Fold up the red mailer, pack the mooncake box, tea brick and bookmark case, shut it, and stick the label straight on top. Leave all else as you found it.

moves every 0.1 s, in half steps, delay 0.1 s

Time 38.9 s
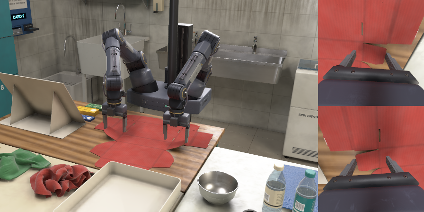C521 R457679628500600500594500466089e450582697 L529678602500600500594500466089e566577656

R481510510490500475500 L517510494510500525500
R479528511489500468500 L520528493512500530500
R487532506487500467500 L512532496511500532500
R507514498490500475500 L493514506509500527500
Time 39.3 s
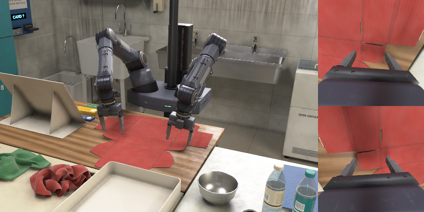C521 R454683629519598493592479467089e437585701 L531683601481598508592521467088e577583653

R521490495494500483500 L481488510505500519500
R526468495494500487500 L474466511504500512500
R530458494494500487500 L472458513505502510500
R540454490498500493500 L459454516502502507500
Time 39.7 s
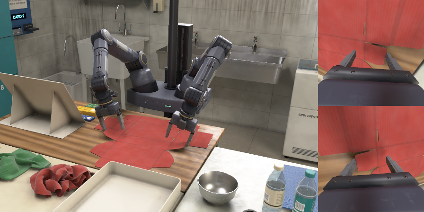C521 R457678628528595489590470467090e434585704 L529678602472595510590530468089e581582654

R551456485502500501480 L451458522500502500482
R549464485505500510500 L453464521497500490500
R544472487505500515460 L456472519495500485461
R537482488504500512500 L461482517494500487500
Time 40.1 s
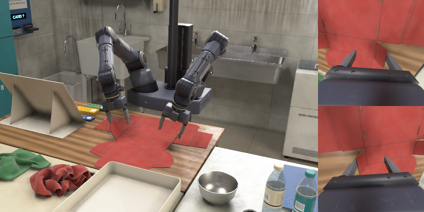C521 R465671625524597491591474467072e440582702 L521671605475596509591526467088e576578656

R529494492502500507463 L472494513497500492460
R527508491500500500500 L472508513500500500460
R534518490498500495486 L466518515500500504461
R542532486497500492500 L459532516502500507500
